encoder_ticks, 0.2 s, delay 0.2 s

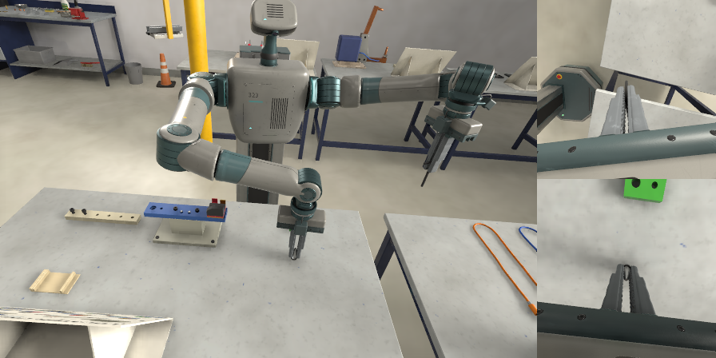R joints 91 8 -100 89 -89 80 -87, 591 54 29, 0 -1 -100, 22 98 -1, 11. L joints 122 69 -99 108 107 -106 -36, 498 451 279, 0 0 -100, 97 25 0, 5. Torso joints 678. Base. Camera 1150 -128 724, -80 12 -59, 10 99 6
3089,2141,905,3060,1038,2958,1058,11,3439,2838,919,3272,3267,839,1638,5,678,0,0,2048

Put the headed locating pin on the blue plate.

3122,2178,925,3095,1065,2983,1053,0,3439,2837,919,3273,3267,839,1640,0,678,0,0,2048
